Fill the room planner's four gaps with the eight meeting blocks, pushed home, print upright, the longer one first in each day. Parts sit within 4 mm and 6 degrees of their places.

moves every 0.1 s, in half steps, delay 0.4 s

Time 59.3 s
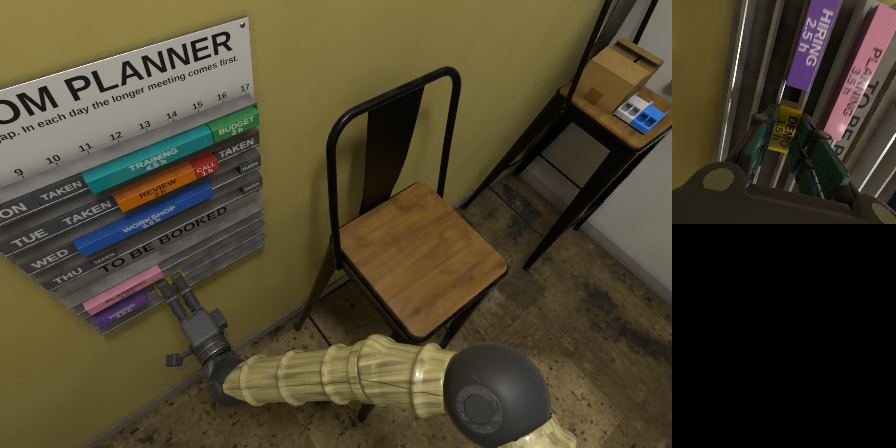C557 R439700337438500579499400500025e559616273

R527498466
R531488469
R535476477
R543454497
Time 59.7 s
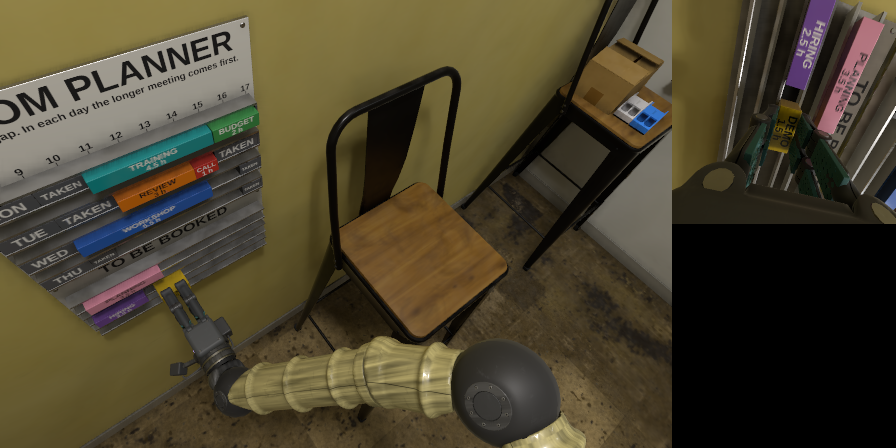C557 R443700332438500579499400500025e561615274

R548430519
R549416531
R548412535
R547414538
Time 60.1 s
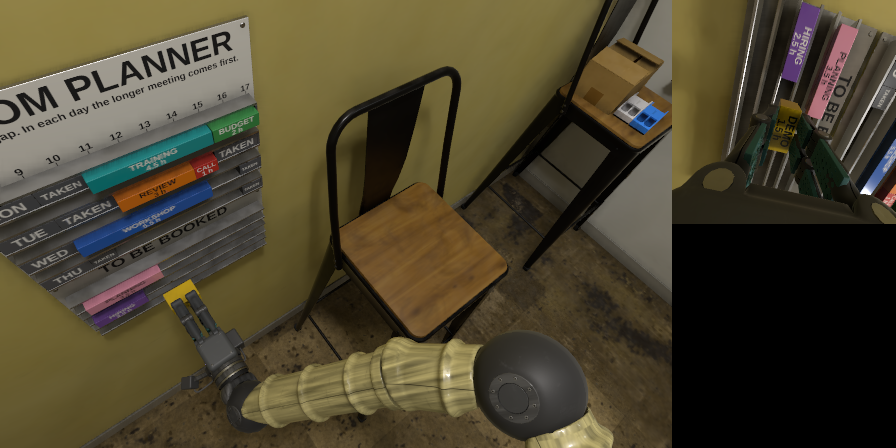C557 R451695327438501579499400500025e568607275

R547412540500502502500
R549412539e555436488
R549412537502502500500
R549412537
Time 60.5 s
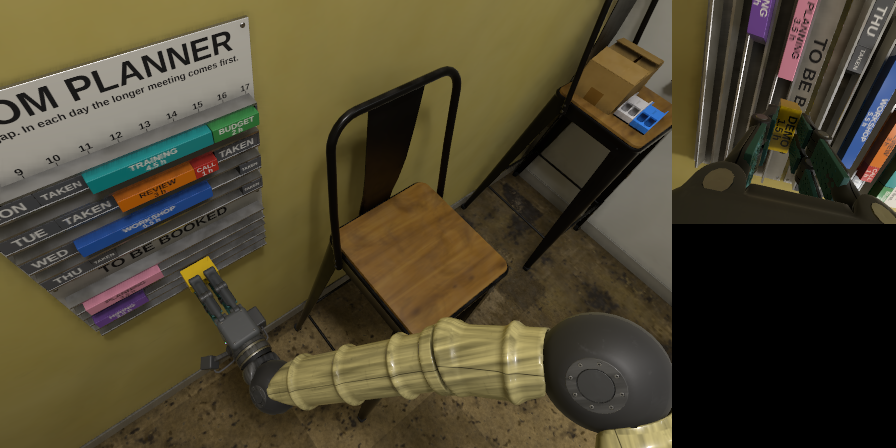C557 R461679333438501579499400500025e578595275

R547412538
R540422537
R530434536
R511456534
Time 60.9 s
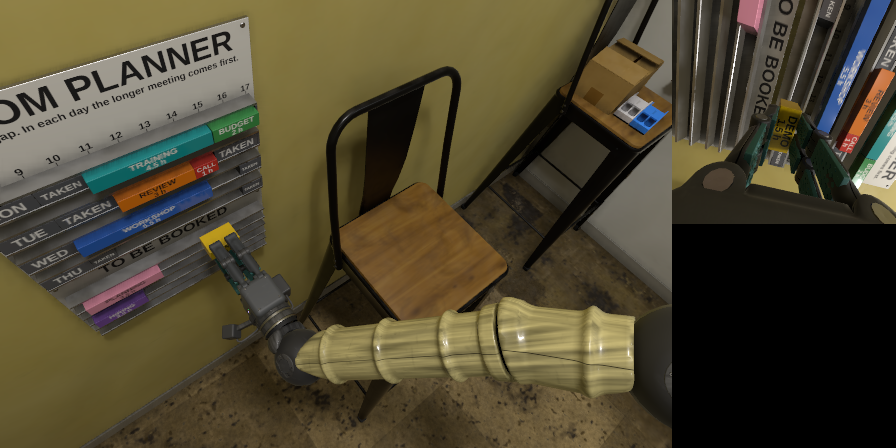C557 R471661341439500579499400499025e591581273

R495476530
R491492521
R493498512
hold
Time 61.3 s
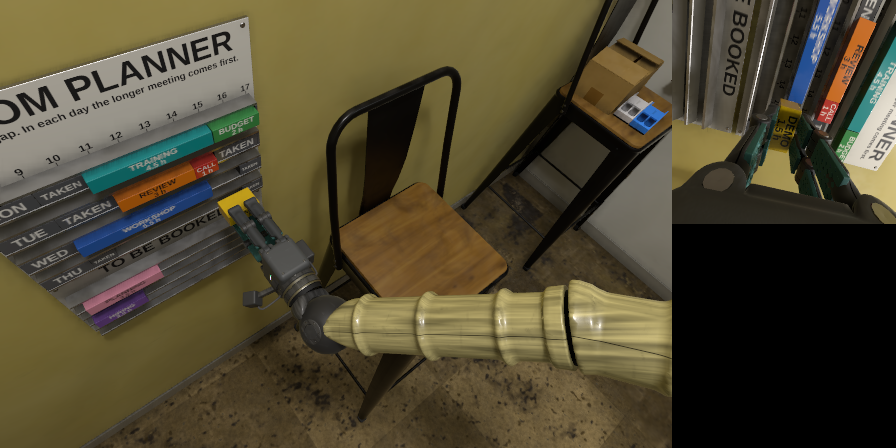C557 R479645349439500579500400499025e602571269

hold
R498500499
hold
hold
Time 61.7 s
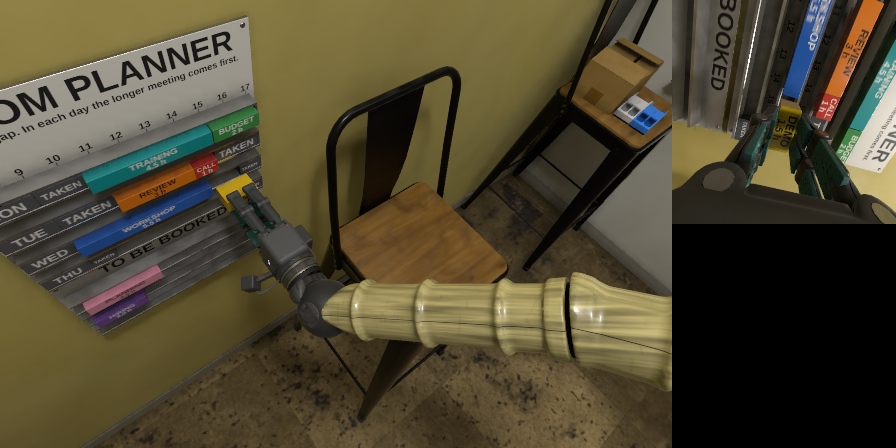C557 R478643353439500579499400499025e602572269

R500498500
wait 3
R496498501503502503500
R493498504505502505500
R491500506
R492500508
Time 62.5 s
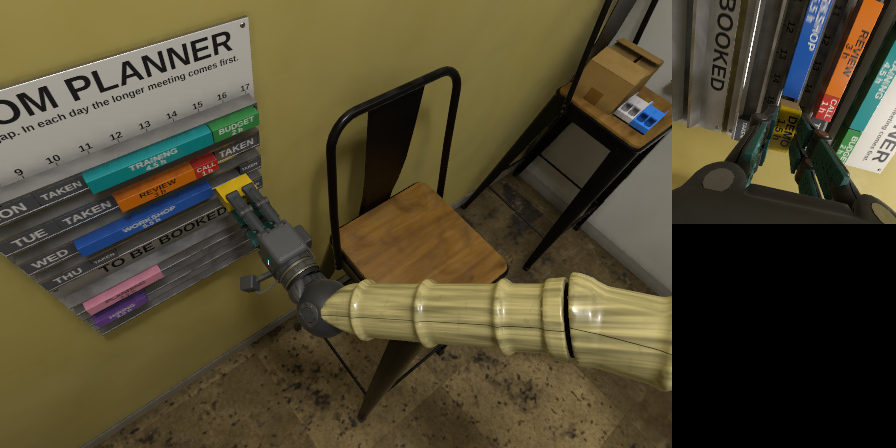C557 R478643353439500579500400499025e602572269

R494498508
R493500506
R491500506
R492500508
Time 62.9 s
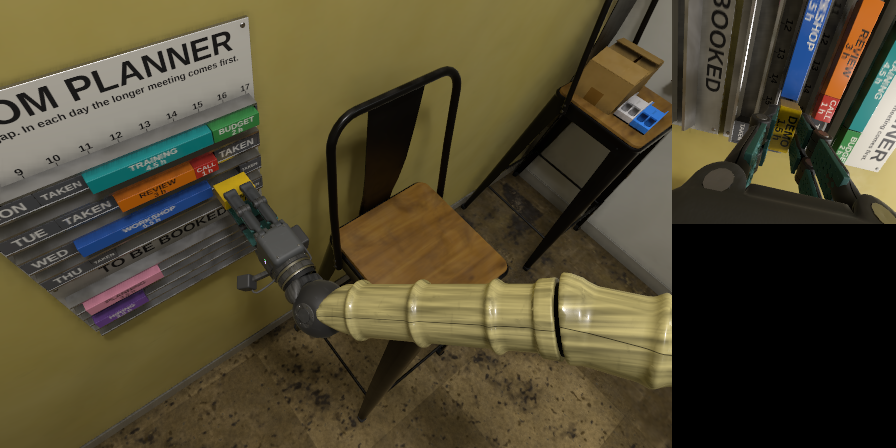C557 R476643354440497580502400497025e600573270

R494500508
R494500508
R492500508
R492498508
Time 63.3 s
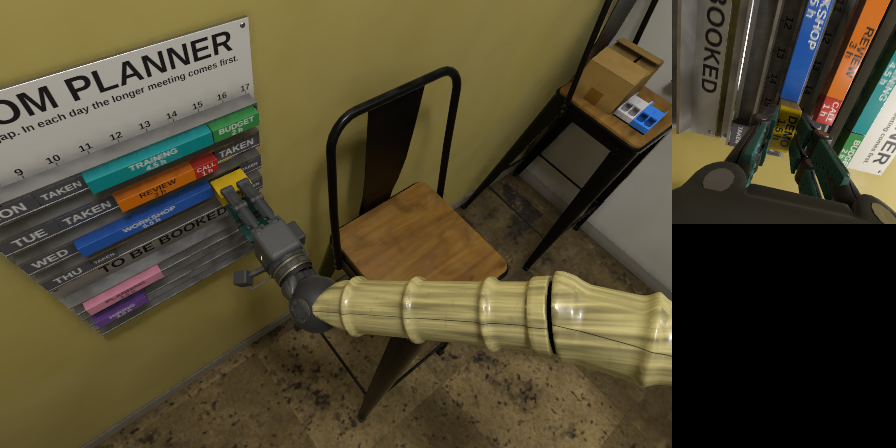C557 R475643356440497580502400497025e599574270

R494498508
R494498508
R493498506
R492498508
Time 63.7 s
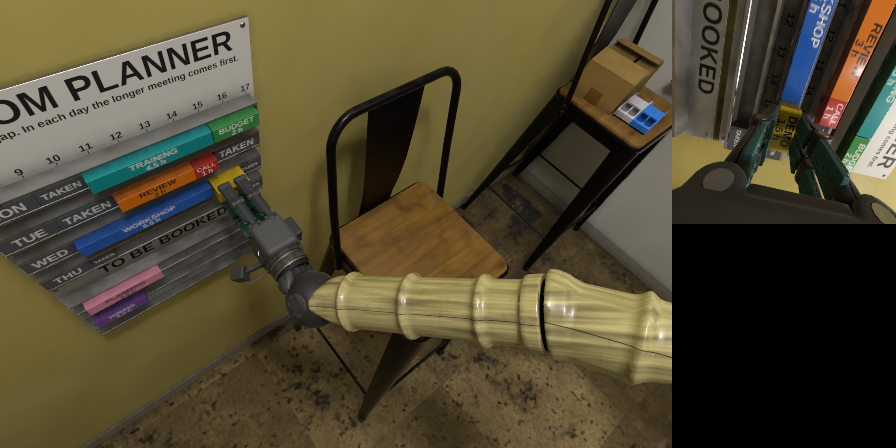C557 R473643358440497580501400497025e597575271

R492498508
R494498508
R495498505
R495498505
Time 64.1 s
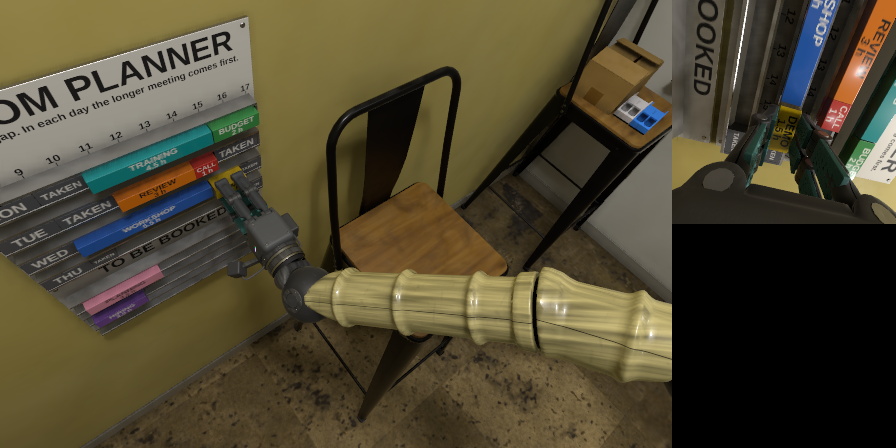C557 R472643360440497580501400497025e596576271

hold
hold
R500500500500500500500
hold
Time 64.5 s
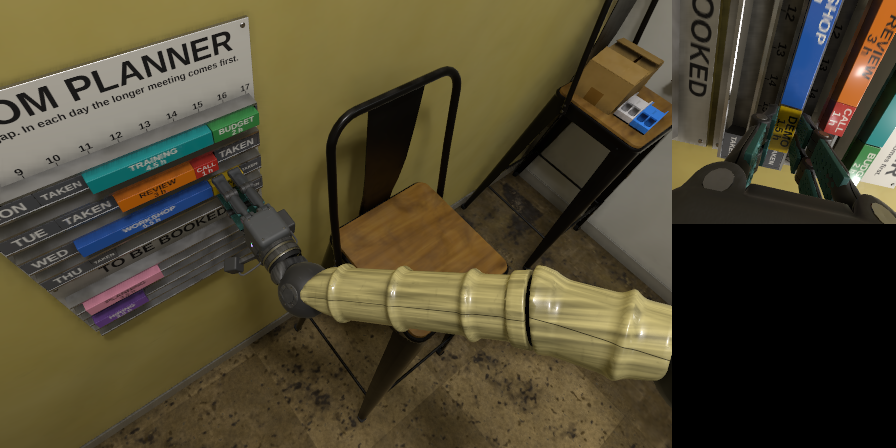C557 R471643361440497580501400497025e595577271

hold
hold
R500500500500500500515
hold
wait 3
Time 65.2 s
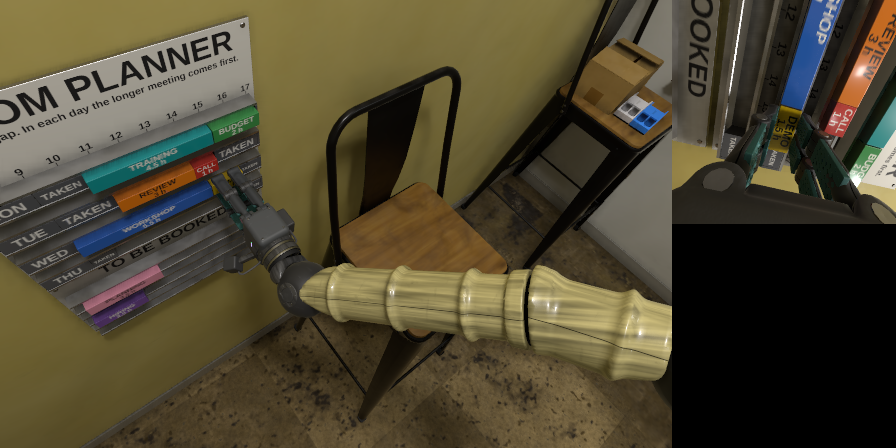C557 R470643362440497580501400498025e594577271

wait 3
R498500499
R498500499502500501500
hold
R500498500500500500500
hold
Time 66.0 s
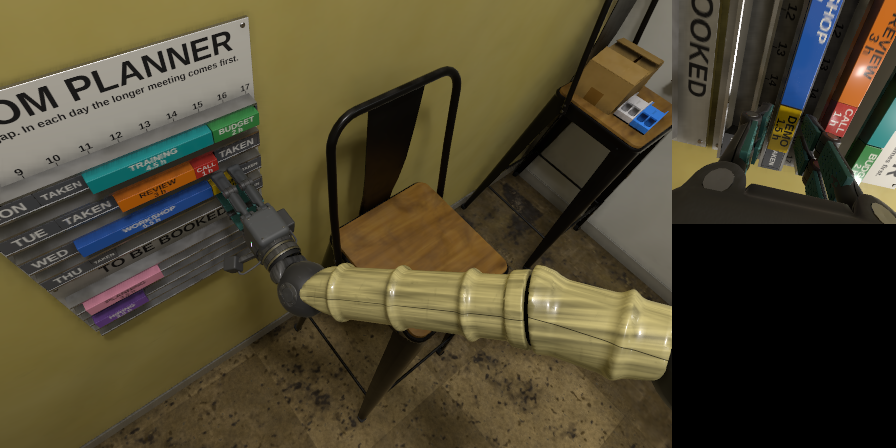C557 R470643362440497580501400498040e594577271

hold
R506500492
R514500482
R518502466
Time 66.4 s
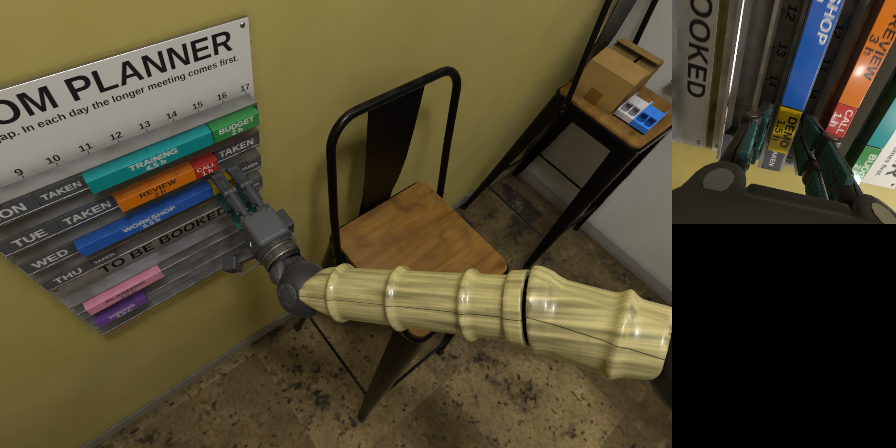C557 R470643362440497580502400497040e594578272

R517510452
R492528446
R463546443498500499500
R440560443
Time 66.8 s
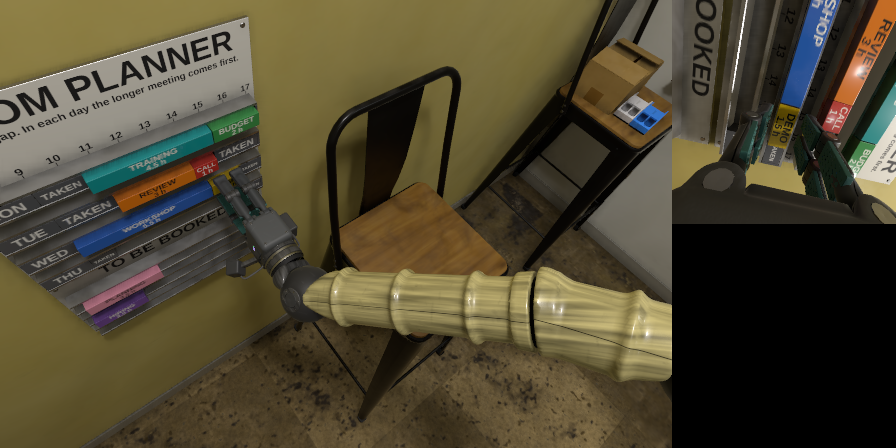C557 R473643358440497580502400497040e597576271

R434560445
R432562445
R430562446
R430564446498500499500
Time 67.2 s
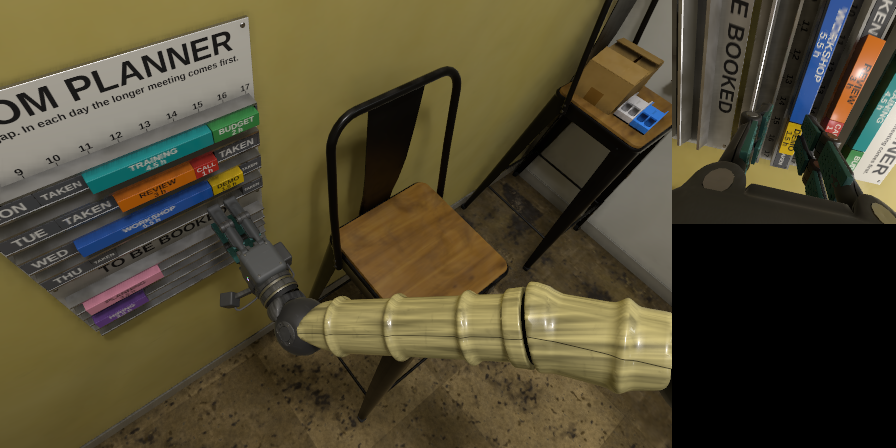C557 R469650347440498580501400498040e594576271

R430564446
R433560447
R430564446
R434558451498500499500e428546483
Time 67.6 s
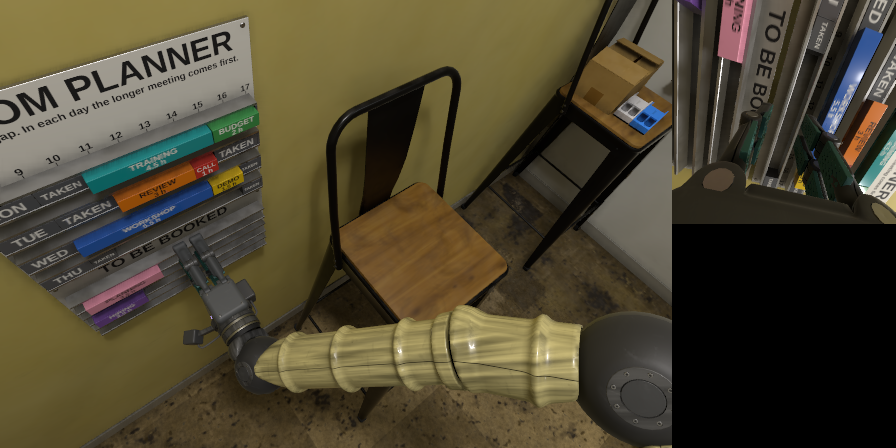C557 R454664336440498580501400498040e579585271

R438554458
R446540475
R457528494
R475512506
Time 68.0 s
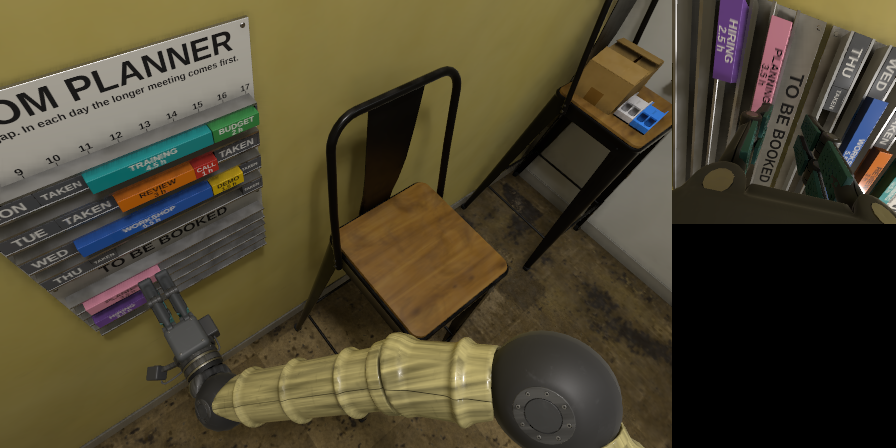C557 R439678325440499580500400499040e563596270

R487504505
R495498503
hold
hold
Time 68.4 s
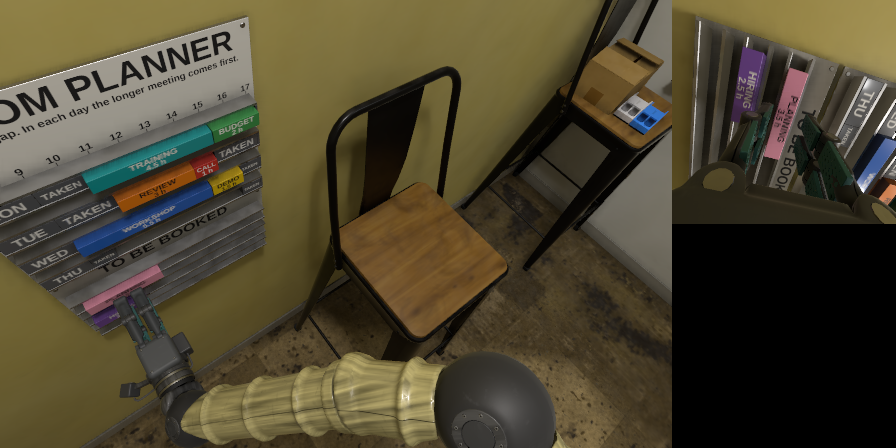C557 R428686321440500580500400500040e552604267

hold
hold
R496500507
R491498515
R488498519
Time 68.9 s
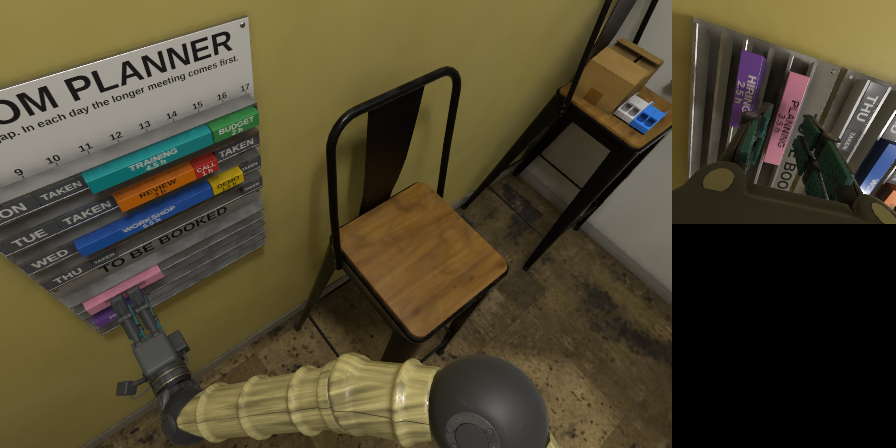C557 R427686322440500580500400500040e550605266

R488498518
R489500513
R494500508
hold
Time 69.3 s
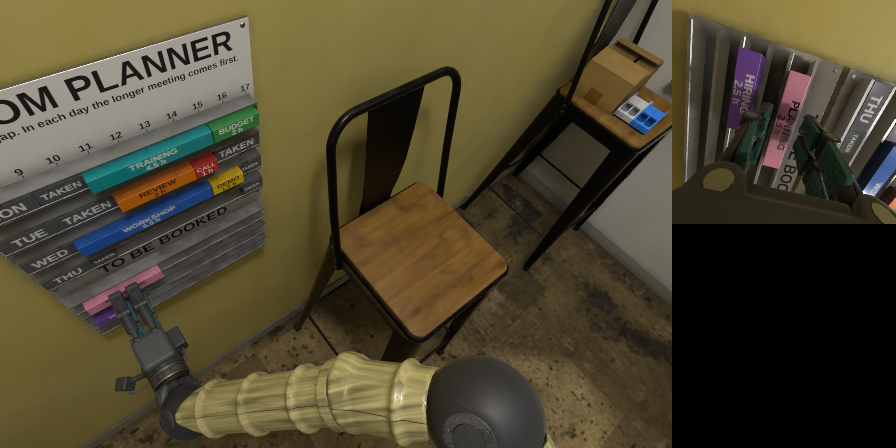C557 R425686324440500580500400500040e550606266

hold
R500500500500498500460
hold
hold
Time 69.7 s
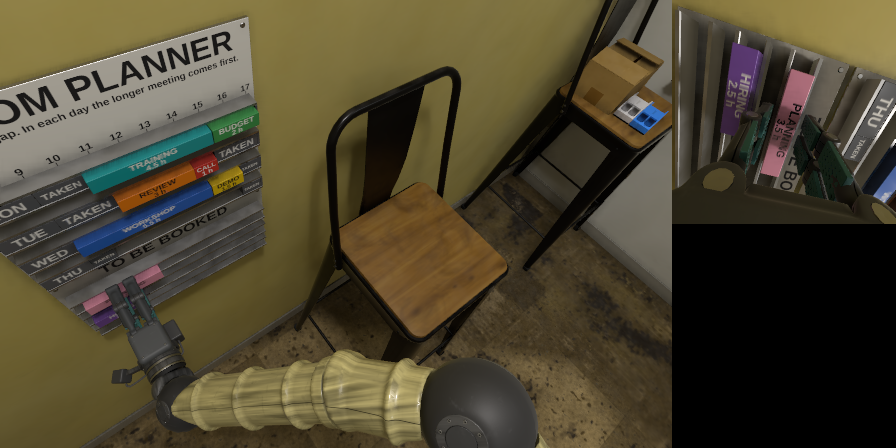C557 R423685326440500580500400500040e549608266

hold
hold
hold
R504498493
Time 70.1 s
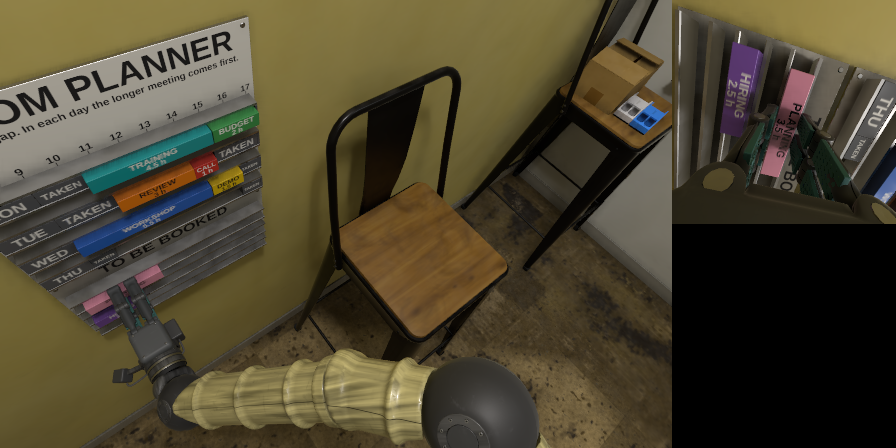C557 R423686326439500580500400500025e549608266

R511498487
R516498481
R519500477
R521500470
R526498464
